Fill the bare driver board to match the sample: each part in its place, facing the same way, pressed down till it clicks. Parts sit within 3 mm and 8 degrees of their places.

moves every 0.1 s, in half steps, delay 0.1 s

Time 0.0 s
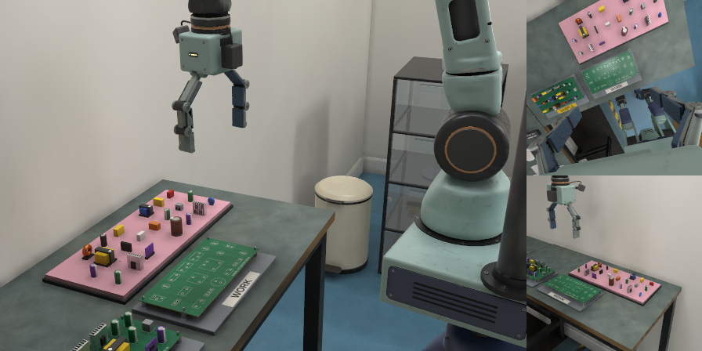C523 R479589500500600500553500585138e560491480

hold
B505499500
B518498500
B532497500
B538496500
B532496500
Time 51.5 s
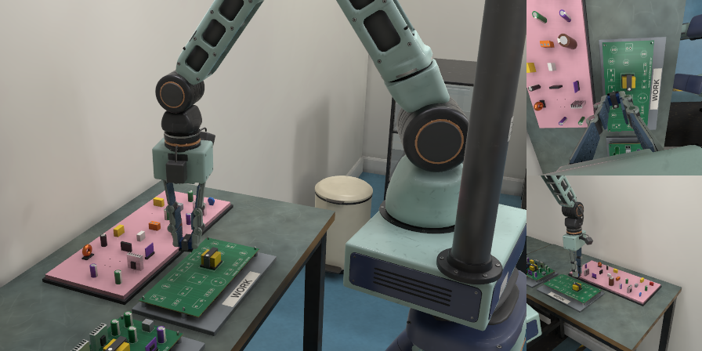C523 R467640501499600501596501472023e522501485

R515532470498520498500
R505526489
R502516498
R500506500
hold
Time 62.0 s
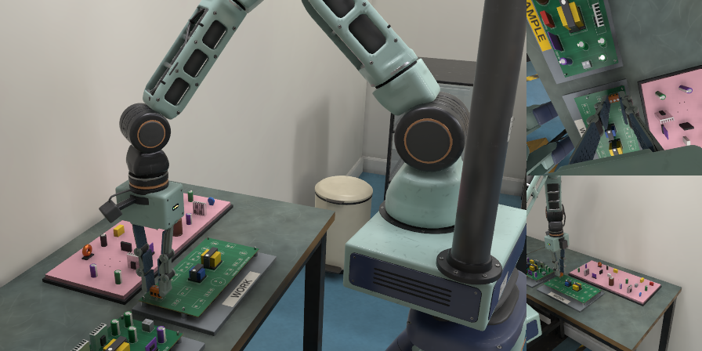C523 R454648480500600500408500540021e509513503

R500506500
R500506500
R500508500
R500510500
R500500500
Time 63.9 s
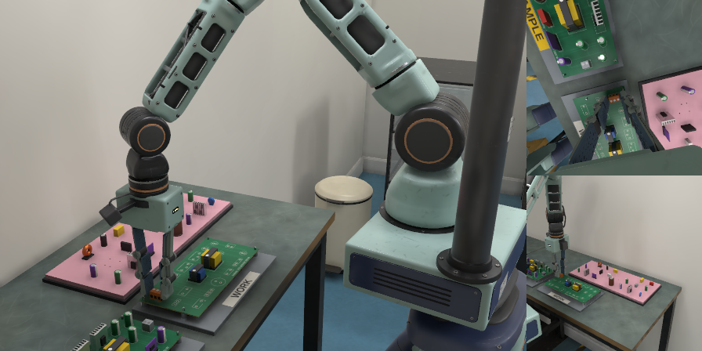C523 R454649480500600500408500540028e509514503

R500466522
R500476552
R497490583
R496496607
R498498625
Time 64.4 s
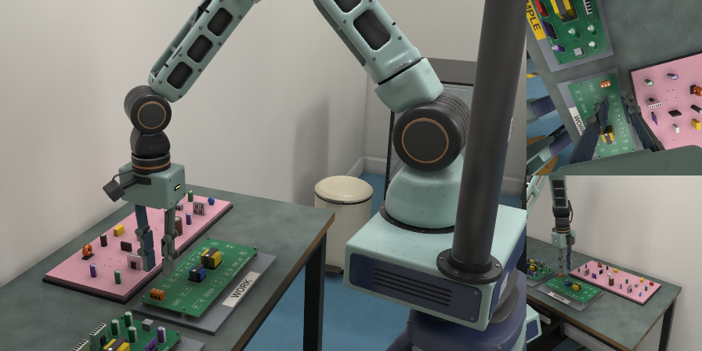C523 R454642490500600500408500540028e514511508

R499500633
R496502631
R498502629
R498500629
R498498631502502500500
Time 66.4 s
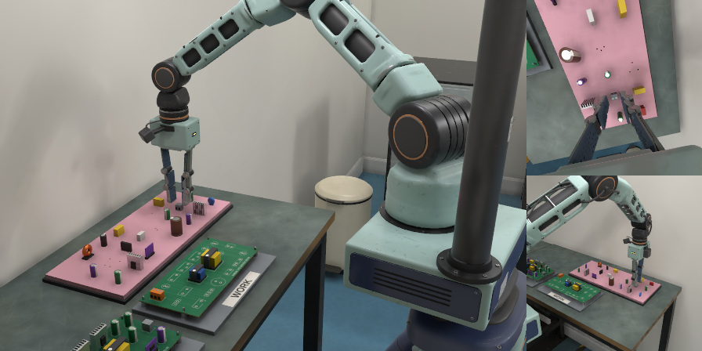C523 R452650572500600500409500540028e520533544

R498514500
R500508500
hold
hold
R500500502500500500472
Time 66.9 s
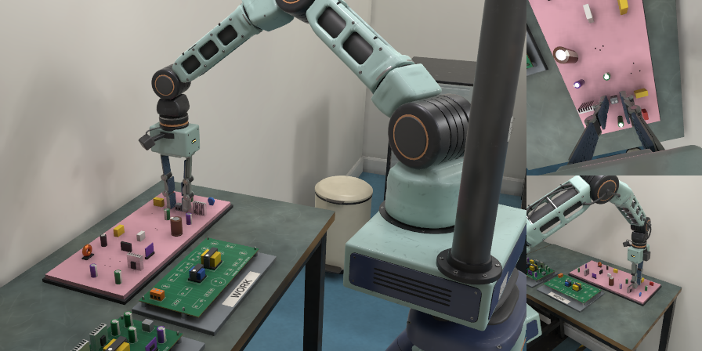C523 R451653572500600500408500540028e520534544

hold
hold
hold
hold
hold
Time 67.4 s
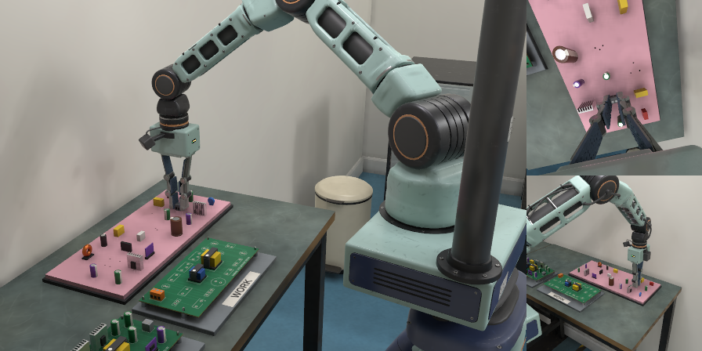C523 R451653572500600500408500540014e520534545

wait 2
R500492500
R502482498
R503466494500508500500
R507456489500520500500
R516464478500542500500
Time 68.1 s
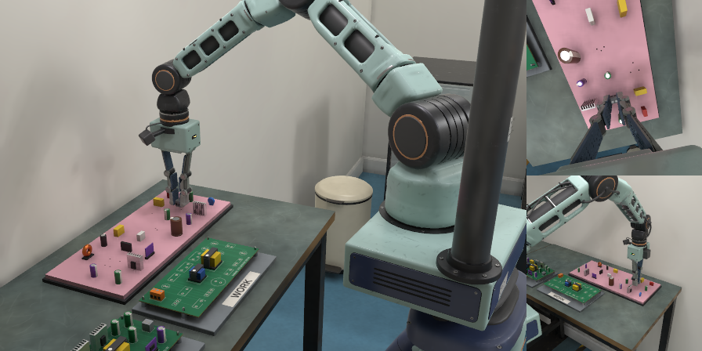C523 R452647571500600500410500544014e521529542

R523478467500564500500
R527490457498580500500
R531496452498590500500
R533500454498592500500
R533502452500592500500
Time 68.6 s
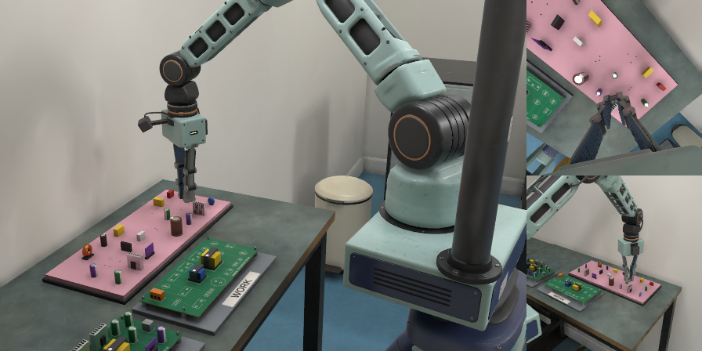C523 R459643561499600500459499591014e523517531

R533502452498594498500
R533500452498594500500
R531500452498592500500
R533500452500592500500
R533500454500592498500
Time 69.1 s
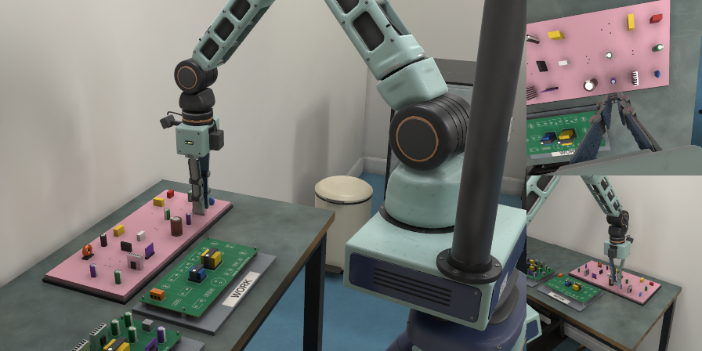C523 R468643548499600500545500589014e523509517

R533500452498592500500
R531500452498594500500
R533500452498592500500
R533502452498592498500
R531502454498590498500
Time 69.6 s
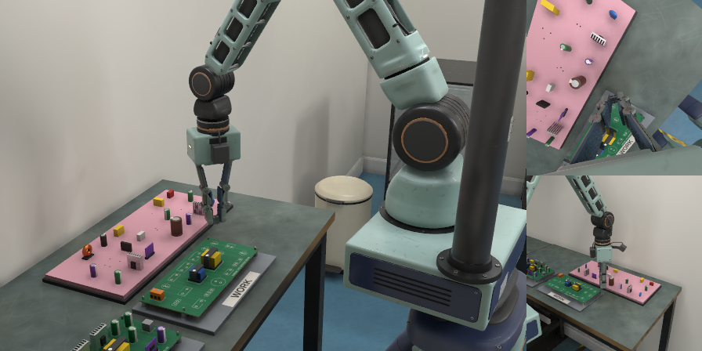C523 R477643536499600500595500530014e524504507

R528510459500580498500
R524518465500568500500
R516518478500544500500
R509512489500522500500
R504506496498508500500
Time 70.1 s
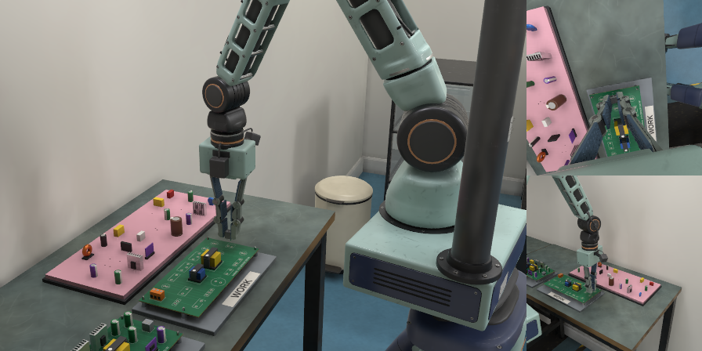C523 R484646527500600500593500464014e523502498

hold
R498500500500500500500
hold
R500500500
hold
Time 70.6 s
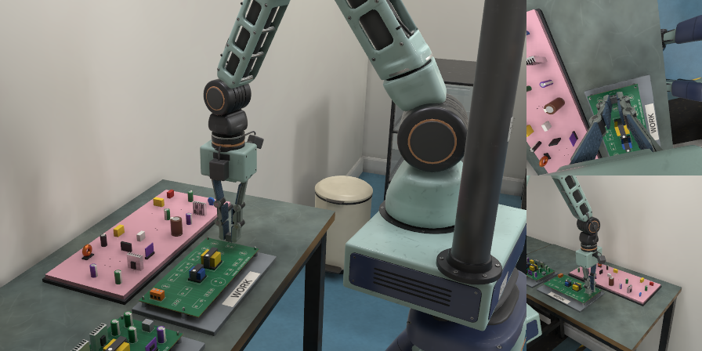C523 R484647526500600500592500460014e522502498

R500502502
R498506500
R498508500
R500508500
R500508500
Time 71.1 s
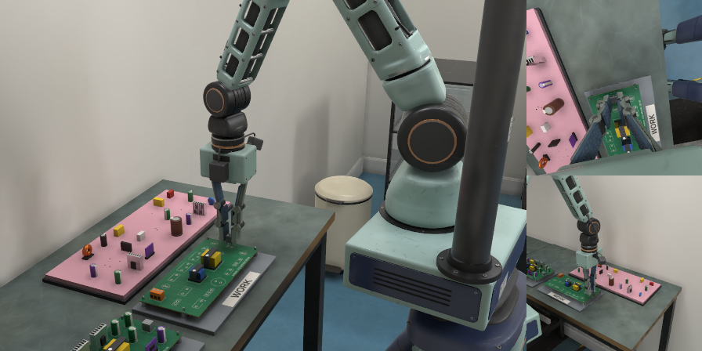C523 R484648526500600500592500460014e521503498

R500508500
R500506500
R500506500
R500508500
R500508500
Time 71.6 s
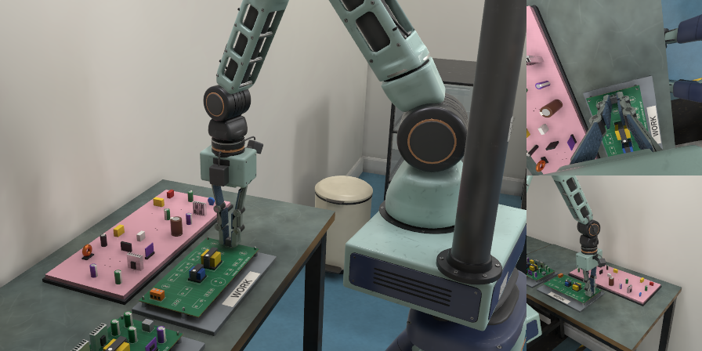C523 R484650526500600500592500460014e520504499

R500508500
R500500500
hold
hold
hold
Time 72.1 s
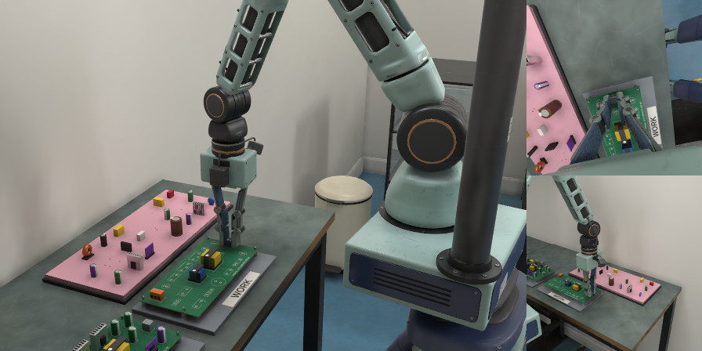C523 R484650526500600500592500460014e520504499

hold
hold
R500500500500500500514
R500500500500500500507
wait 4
R500494500
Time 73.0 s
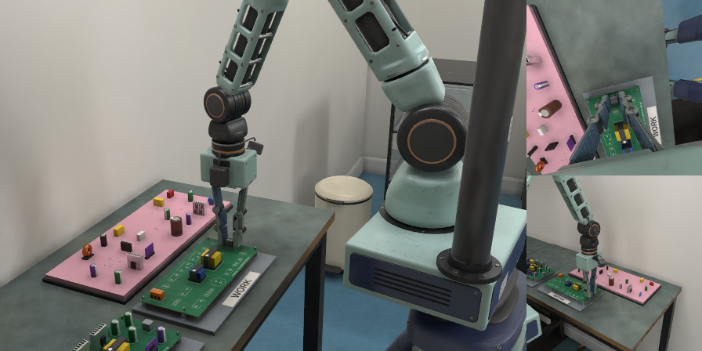C523 R484650526500600500592500460021e520504499

R498486500
R498474502
R493468511
R481476530
R468490554
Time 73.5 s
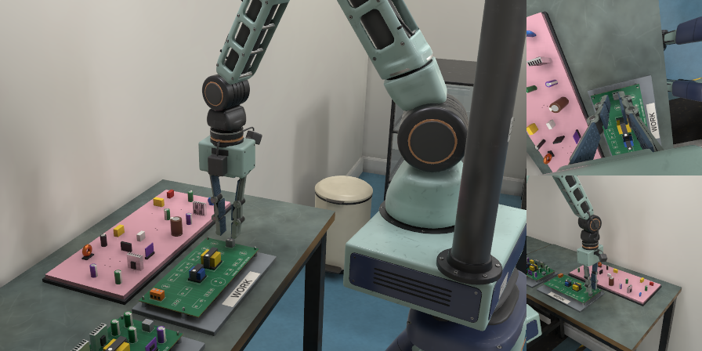C523 R482644528500600500592500460021e523502498

R452498580
R440498597
R435500604
R433500608
R432500610
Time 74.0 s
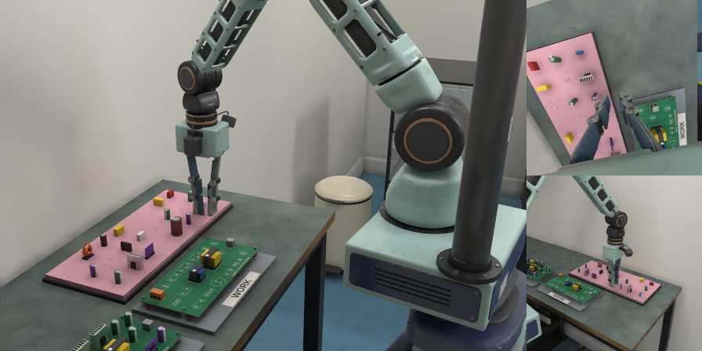C523 R466644555501600499592499460021e512514511

R433500608
R433500608
R435504604
R442512593
R454518575
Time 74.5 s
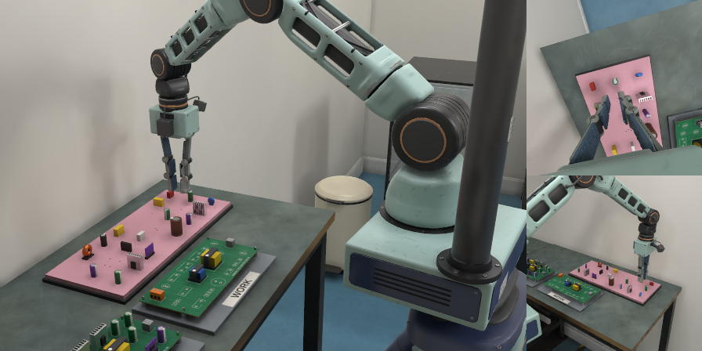C523 R449645583501600499592499460021e502535527

R469516548
R484510522
R493504507
hold
hold
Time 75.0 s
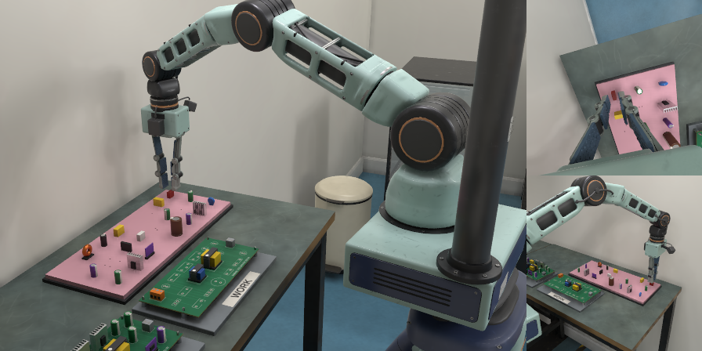C523 R444648590500600499592500460021e500543532

hold
R498506502
R498514502
R500522502
R500522500
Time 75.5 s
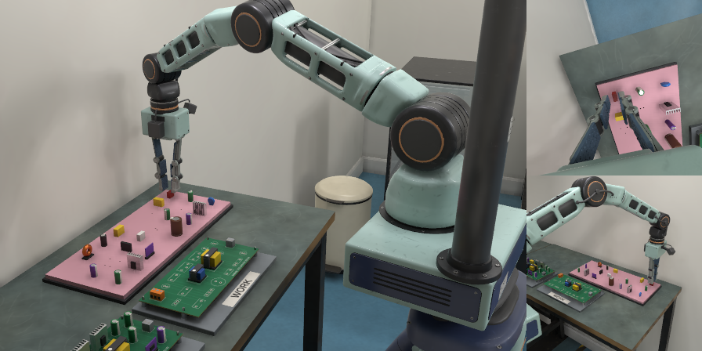C523 R444650590500600500592500460021e500545532

R500518500
R500510500
hold
hold
R500500500502500500479
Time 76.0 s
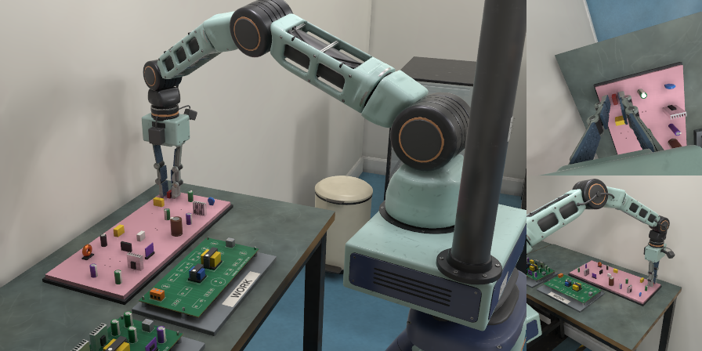C523 R444653590500600500592500460021e500546532

hold
hold
hold
hold
hold
